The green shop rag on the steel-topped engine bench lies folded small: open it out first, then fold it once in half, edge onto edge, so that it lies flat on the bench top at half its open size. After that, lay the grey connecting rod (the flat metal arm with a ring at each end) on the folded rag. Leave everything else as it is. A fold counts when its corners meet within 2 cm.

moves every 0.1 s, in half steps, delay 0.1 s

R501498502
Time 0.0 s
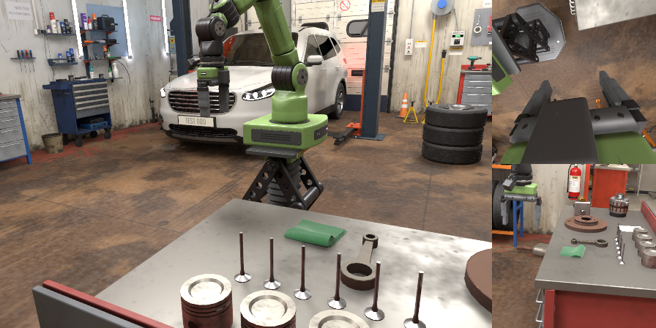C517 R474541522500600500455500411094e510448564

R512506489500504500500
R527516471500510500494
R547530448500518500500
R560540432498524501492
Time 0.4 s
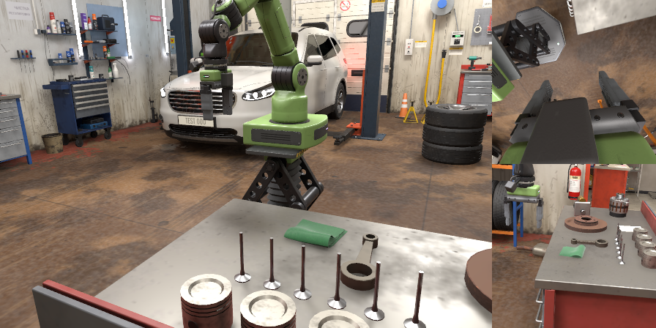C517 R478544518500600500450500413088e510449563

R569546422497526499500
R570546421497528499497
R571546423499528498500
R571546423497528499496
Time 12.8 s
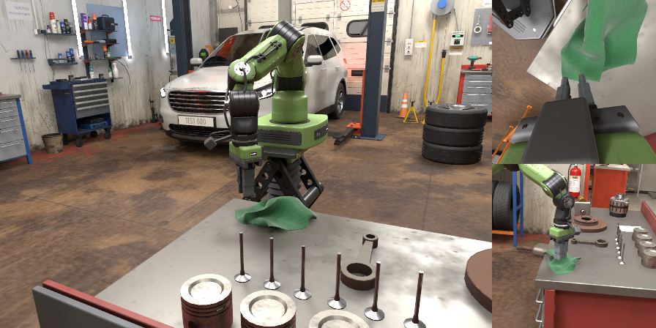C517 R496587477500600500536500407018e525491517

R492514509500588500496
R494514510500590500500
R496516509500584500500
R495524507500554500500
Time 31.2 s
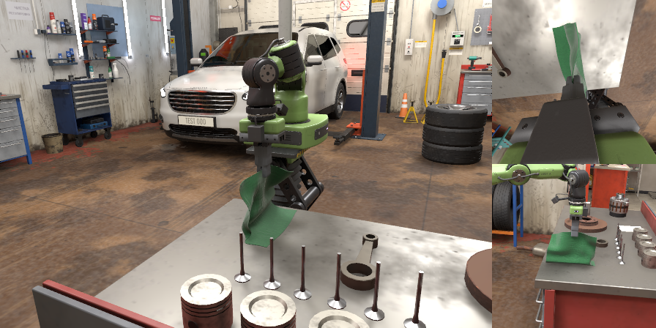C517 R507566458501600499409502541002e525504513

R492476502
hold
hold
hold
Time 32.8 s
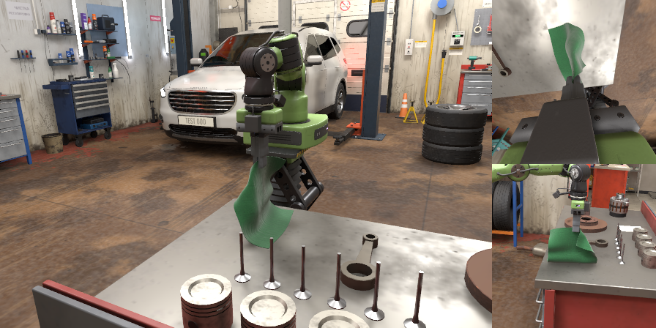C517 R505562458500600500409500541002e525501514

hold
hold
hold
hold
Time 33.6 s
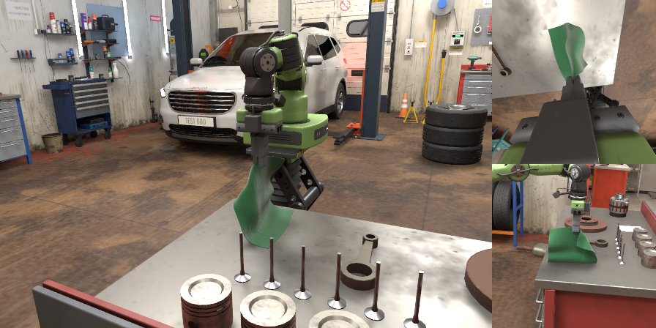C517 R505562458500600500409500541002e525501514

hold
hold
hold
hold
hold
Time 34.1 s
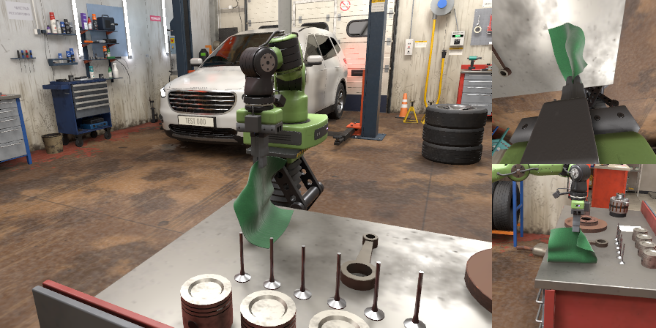C517 R505562458500600500409500541002e525501514

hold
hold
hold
R482512513501502497500
R460528523503504494500
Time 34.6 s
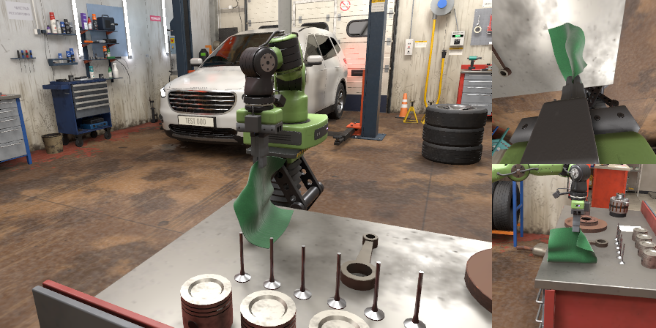C517 R505562458500600500409500541002e525501514

R443538530504506491500
R437542531505508488500
R434544533505508488500
R435544532504508486500e447544512
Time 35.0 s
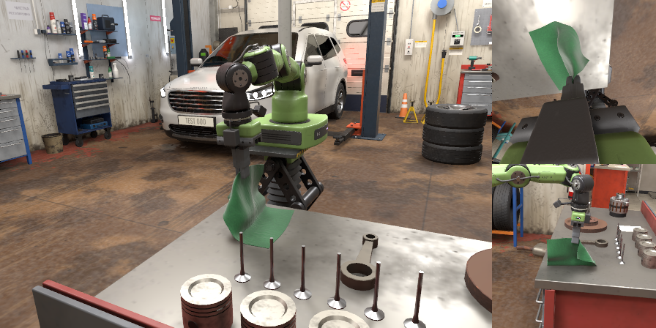C517 R493571464507600504411505546002e516505515

R443544525501508486500
R457542513498508485500
R496522484491508484500
R535500457482506485500
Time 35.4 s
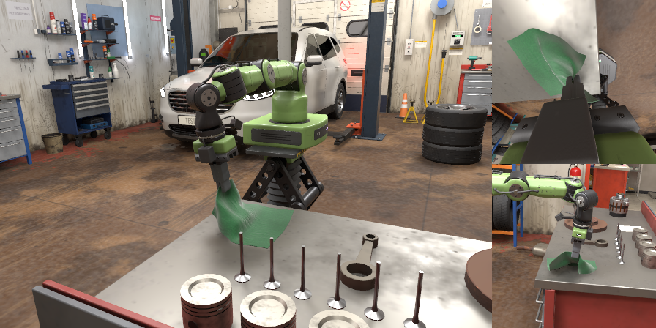C517 R482581467518598504415513551002e505515517

R561490442478504485500
R568494445480504489500
R571506462493506504500e544494484
R571522483509506520500
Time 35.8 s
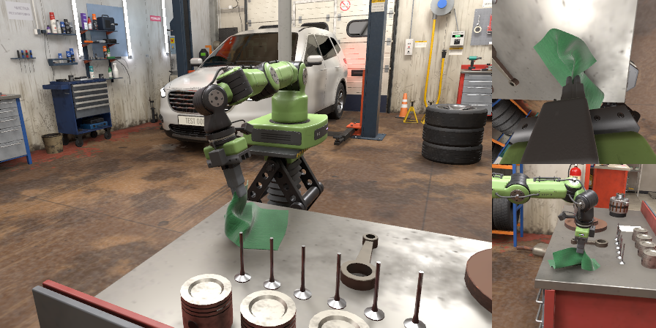C517 R495580456526596490419528551002e508518516

R571532496518506531500
R568538503521506537500
R562542504519506542500
R550544504516504548500
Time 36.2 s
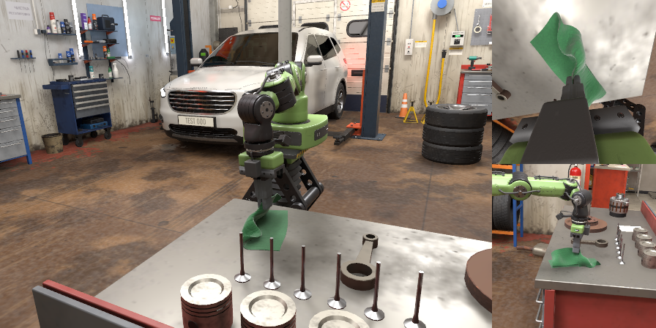C517 R509588455503600502418502557002e523518512

R524544498507496558500
R502536492499492563500
R493518492496492541500
R496504498498496517500
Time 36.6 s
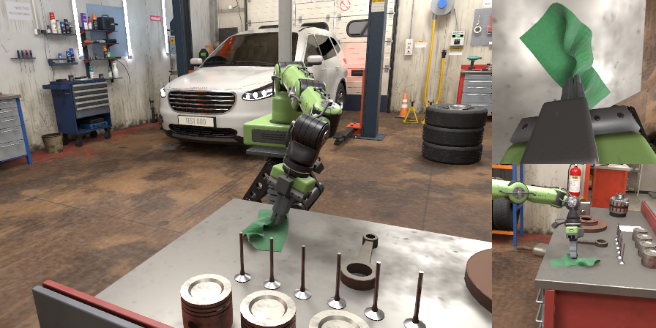C517 R514597454464593505423467554002e541528512

hold
hold
R498470504500494488500
R496440505501486477500e480434493
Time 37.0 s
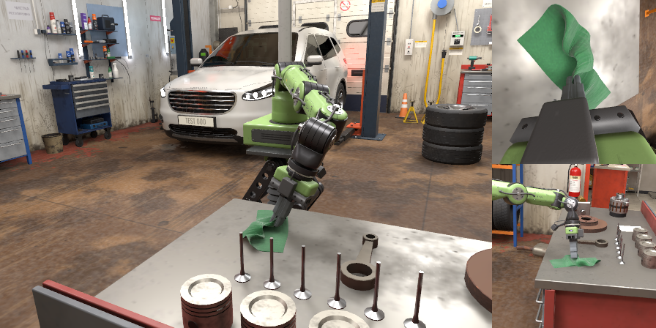C517 R514597454461592505423465553002e543530512

R494412506499478466500
R495400507501472461500
R500390504501468458500
R505394502503462461500
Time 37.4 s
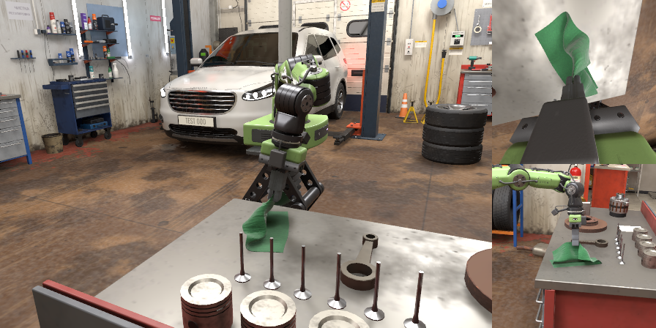C517 R513578454485599500409486539002e536512512

R512408498502446476500
R518424495498428492500
R525432491494420501500
R529434490495418503500
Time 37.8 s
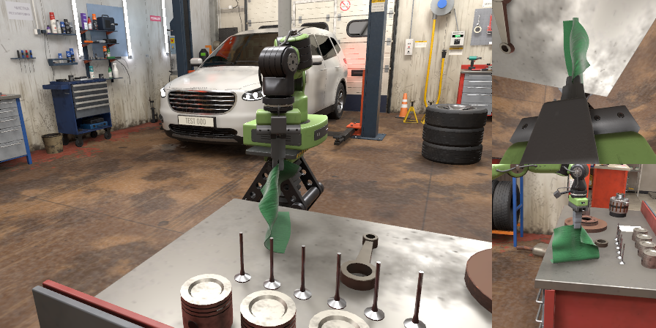C517 R516561452499600498400499497002e529498515

R530440488495418503500
R530448488495418503500
R524464489496420505500
R518476492497420506500
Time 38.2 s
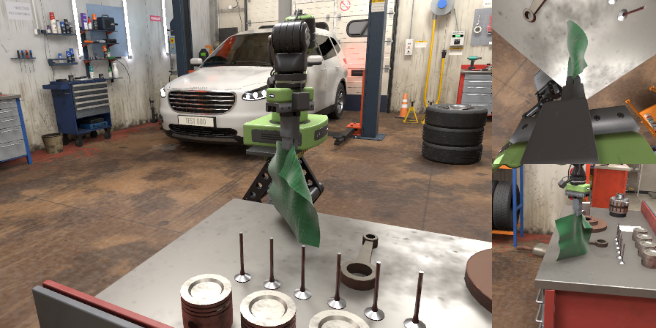C517 R522549449499600494420496441002e531491517

R513488495498418508500
R514492497498418508500
R512494498498420508500
R512496498497420506500
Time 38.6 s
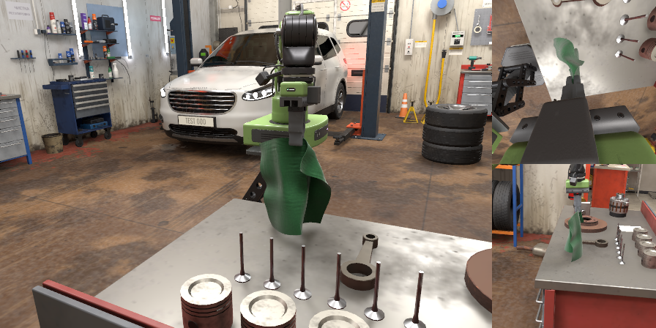C517 R525547448498600491467491406002e531488518

R513498495498418505500
R513500495499418507500e503506498
R513500495498420508500e503502498
R513498495498420508500e499504498
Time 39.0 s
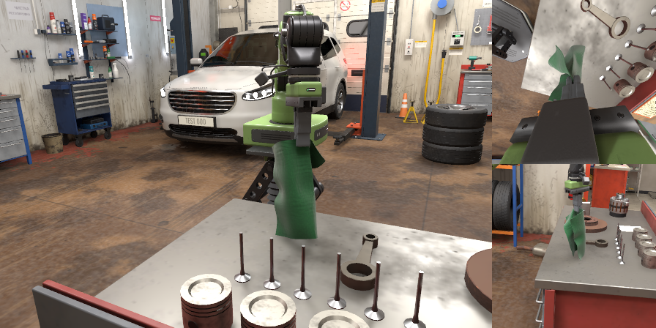C517 R528548446499599489526490404002e531489518

R512498498498418508500e494514494
R511498496497424506500e493516492
R506500499498452504500
R501496502498482501500
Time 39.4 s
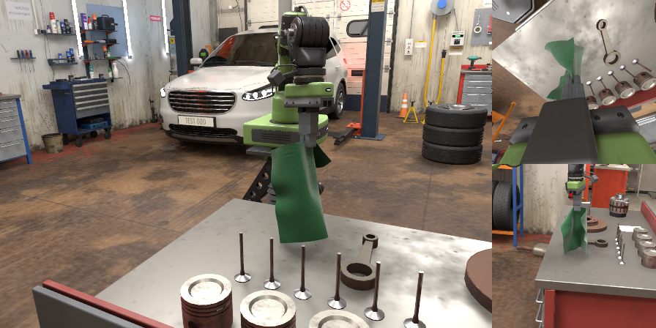C517 R531548445500599487573491432002e531491517

hold
hold
hold
hold
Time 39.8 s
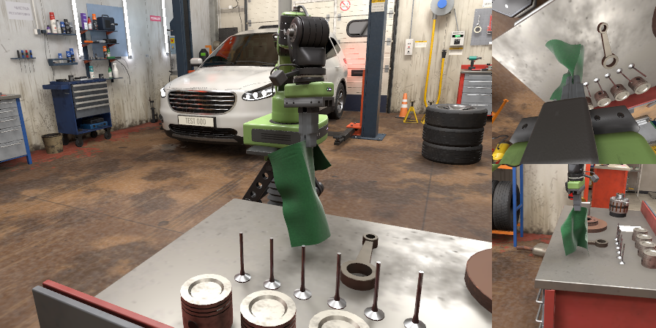C517 R531548445500599486576491435002e530491517

hold
hold
hold
hold
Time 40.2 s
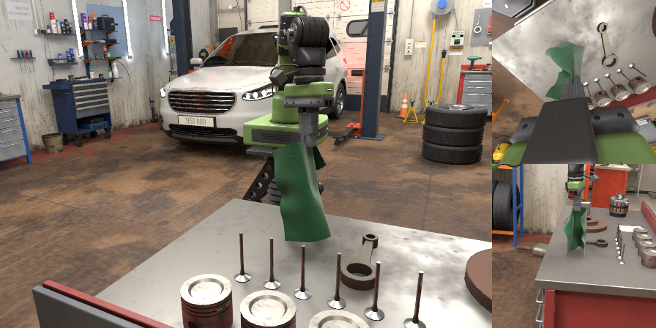C517 R531548445500599487575491435002e530491517

hold
hold
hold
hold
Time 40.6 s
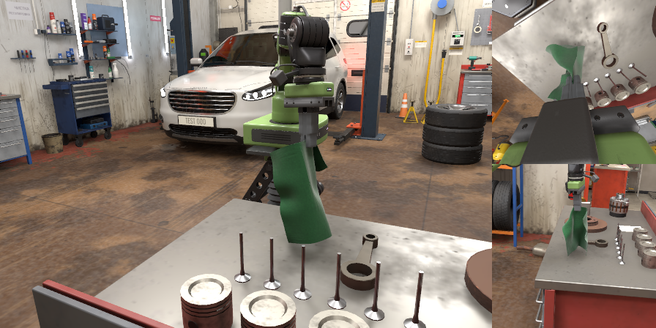C517 R531548445500599487575491435002e530491517

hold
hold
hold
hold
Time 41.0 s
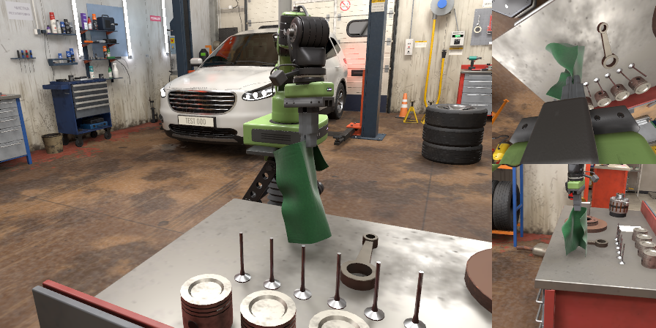C517 R531548445500599487575491435002e531491517

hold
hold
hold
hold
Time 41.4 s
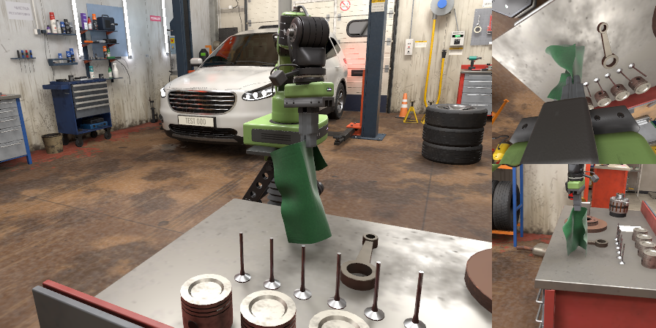C517 R531548445500599487575491435002e530491517

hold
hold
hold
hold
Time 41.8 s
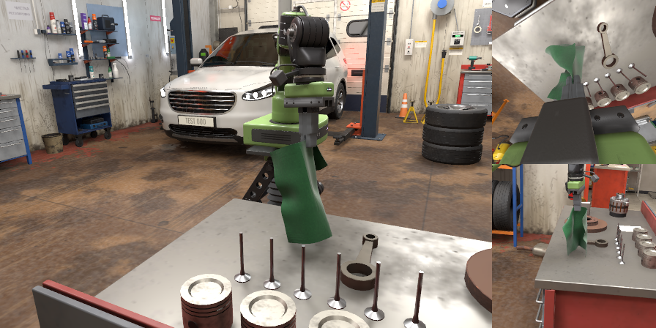C517 R531548445500599487575491435002e530491517

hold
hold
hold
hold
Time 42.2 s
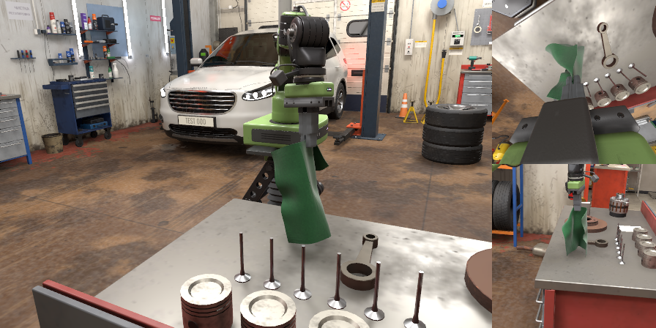C517 R531548445500599487575491435002e531491517

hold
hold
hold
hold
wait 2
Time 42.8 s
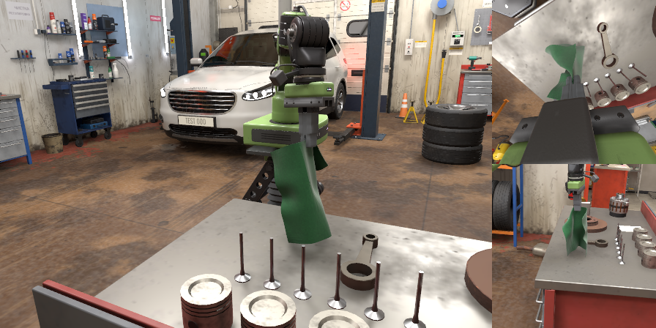C517 R531548445500599487575491435002e531491517

R506498506502532496500
R509496508503564494500
R510496510503578494500
R510494510503580494500
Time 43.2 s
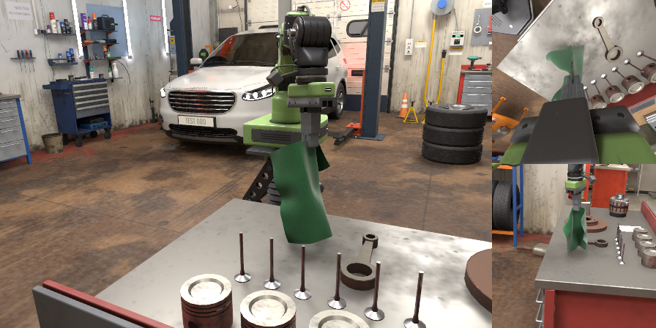C517 R532548445499599488553490416002e532490517

R511496512502580492500
R510496510502580492500
R510496510502578492500
R510496510502578492500
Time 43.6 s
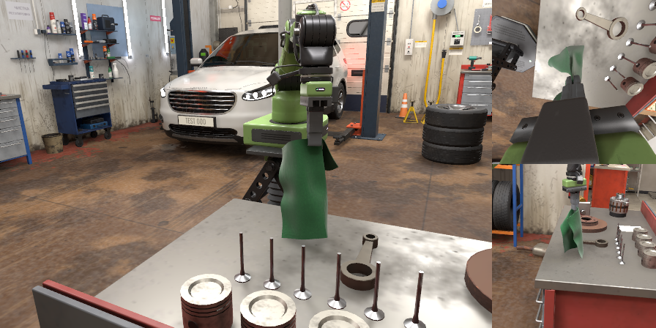C517 R535547447499600491497491400002e535488518

R511496512503578494500
R511496512503580494500
R510498510502580496500
R510498510502578496500
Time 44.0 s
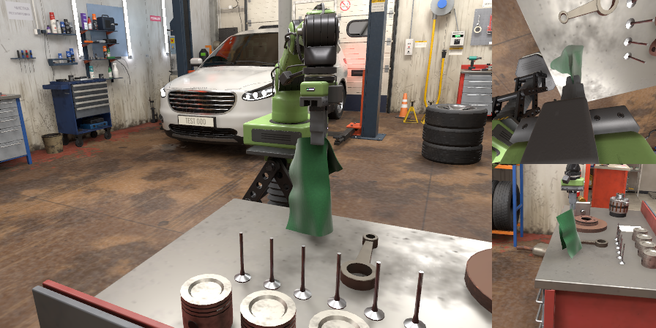C517 R537547449500600494442495419002e538489517

R510498510503580498500e523526492
R509498511503580498500e522532490
R511498512502580496500e520532491
R511500512502580496500e514528492
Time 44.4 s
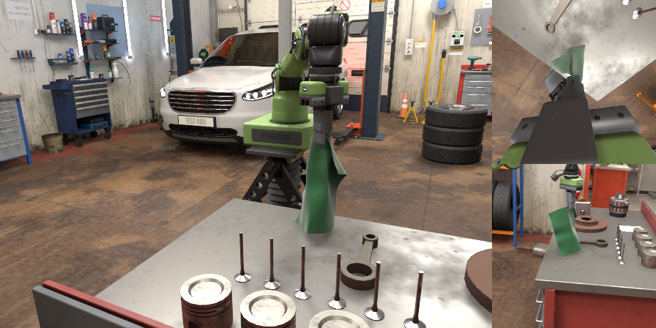C517 R540547450499600496407497464002e542493516

R510498510503578498500e509526492
R506500510502572496500e506522494
R491520512502548495500
R475540512501518493500
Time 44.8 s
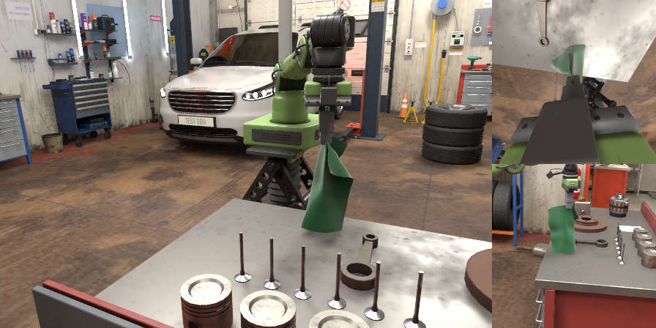C517 R542548452500600499402500517002e545498515

R461552513501502493500
R457558513501500493500
R455560514498500492500e470528492
R453558515498500492500e470538492
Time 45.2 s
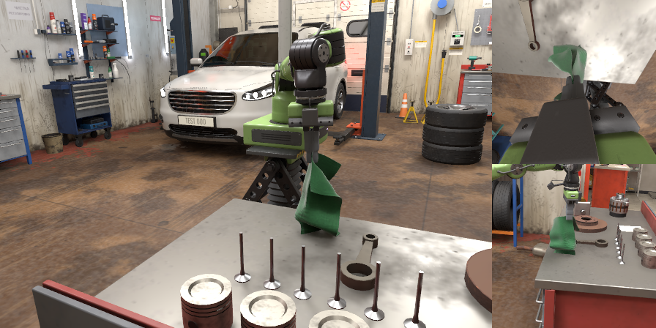C517 R534560454506600499402506521002e541501514

R450556517498500488500e460544490
R445556517497500483500e452548493
R443554516496500481500
R441554517495500480500
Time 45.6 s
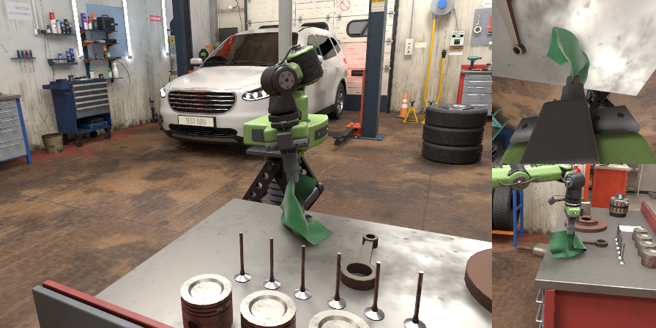C517 R523573456516599497403516521002e533510512

R441552517494500481500e437532506
R438548517495500482500e436530509
R435544519496500484500e437532510
R433542520497500486500
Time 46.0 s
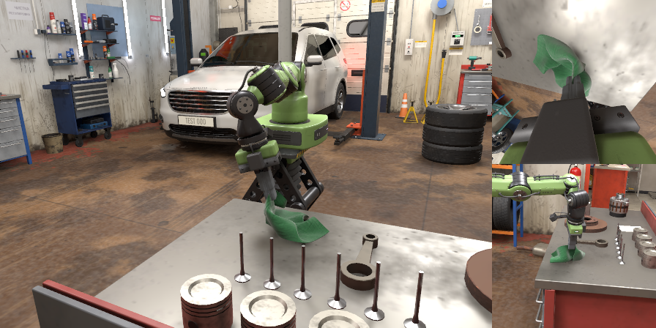C517 R510584459529596494407530520002e520518513

R430540519495500487500
R430536519495500487500
R438532517496500489500
R448524513497500490519
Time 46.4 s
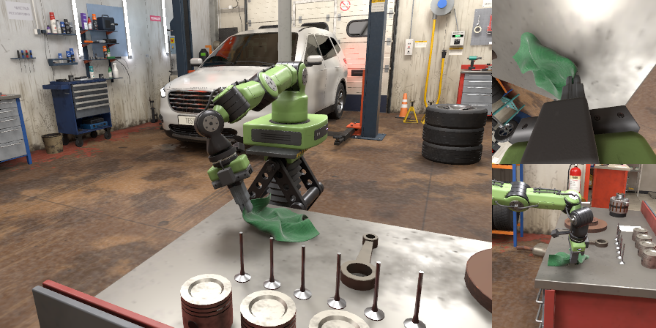C517 R496593463538592492410539519002e507525517

R466508510
R481490506498500501523
R490474503499494514500
R490462503501486527500
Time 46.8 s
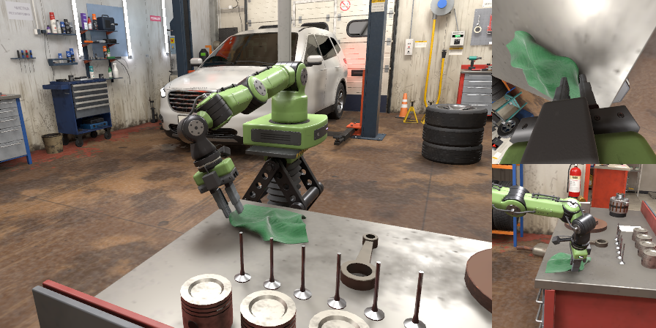C517 R489594465540591491411541518025e500527520

R489450504503478537500
R487446505504476544500e546448481
R491460505503484530500e536470486
hold
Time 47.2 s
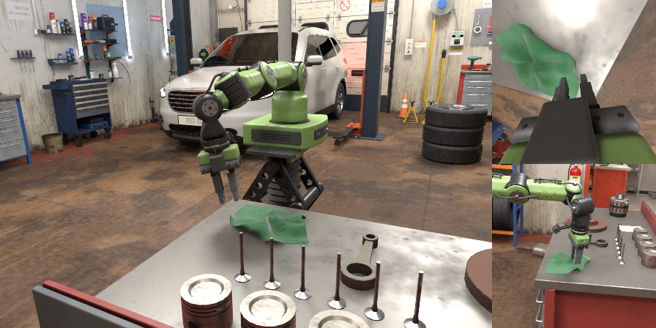C517 R486585465516599496401516505025e506517517

hold
hold
R512504521498500505495
R523510540500500509500
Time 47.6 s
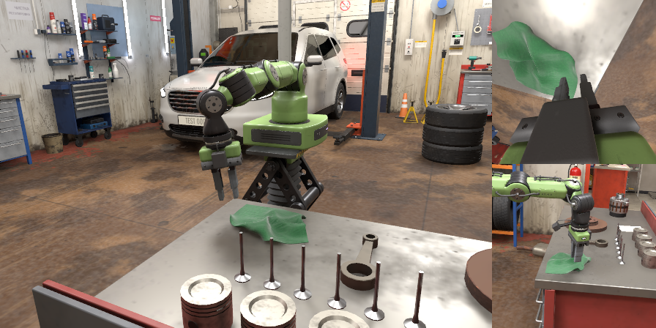C517 R486584465513599497401514504025e508516516

R523510540e522510494
R512504521e492486502
Re467468512
R498496505e460468518
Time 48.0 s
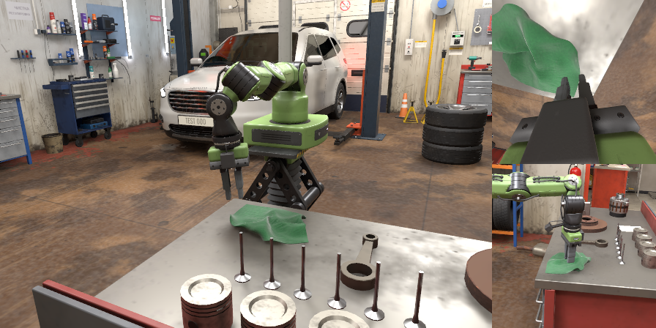C517 R489586470510599497401510504020e511517515

Re456472520
Re457474522
Re466474521
R501496502e472470520
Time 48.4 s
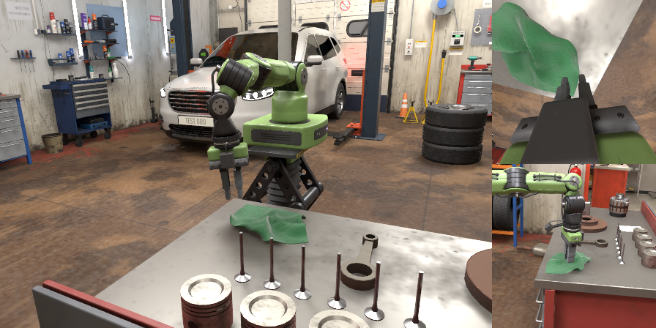C517 R489586471510599498401510504020e502511519

Re481470515
Re486472512
Re487466514
Re487456517
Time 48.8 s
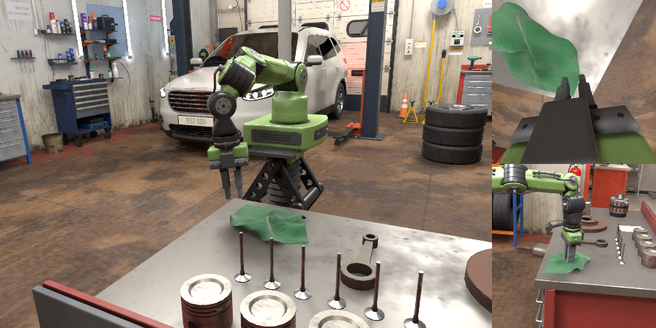C517 R489586471510599498401510504020e499507521

Re486444520
R502498503500500500491e486432524
R514508529502500503500e473414538
R536522581508500507487e461420549
R543528588504500511500e465454540
